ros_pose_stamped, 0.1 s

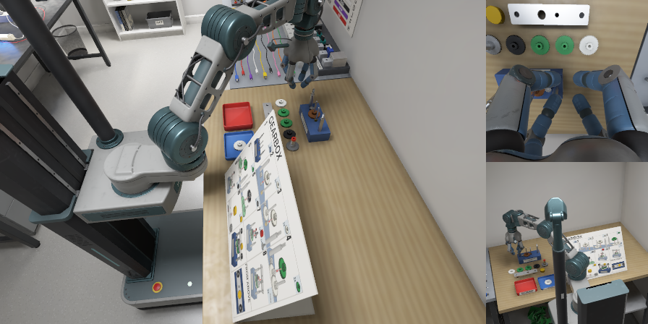R 601 292 994, 0 0 -100, 70 71 0, 31, tips 0 -25 157, 25 0 158, 0 25 158, -25 0 157. Base. Camera 372 -467 1553, 1 61 -80, 99 -9 -5
pose: {position: {x: 0.6012, y: 0.2924, z: 0.9938}, orientation: {x: 0.381, y: 0.925, z: 0.001, w: 0.000}}
gripper: {position: 0.0313}
thumb: {thumb_x: 0.0000, thumb_y: -0.0250, thumb_z: 0.1574}
index: {index_x: 0.0253, index_y: 0.0000, index_z: 0.1578}
middle: {middle_x: 0.0000, middle_y: 0.0253, middle_z: 0.1577}
ring: {ring_x: -0.0252, ring_y: 0.0000, ring_z: 0.1575}
base: {forward: 0.0000, left: 0.0000, turn_left: 0.000}

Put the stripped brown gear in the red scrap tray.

pose: {position: {x: 0.6336, y: 0.2489, z: 0.9965}, orientation: {x: 0.381, y: 0.925, z: -0.001, w: 0.000}}
thumb: {thumb_x: 0.0000, thumb_y: -0.0251, thumb_z: 0.1567}
index: {index_x: 0.0259, index_y: 0.0000, index_z: 0.1574}
middle: {middle_x: 0.0000, middle_y: 0.0258, middle_z: 0.1573}
ring: {ring_x: -0.0260, ring_y: 0.0000, ring_z: 0.1577}
base: {forward: 0.0001, left: 0.0000, turn_left: 0.000}
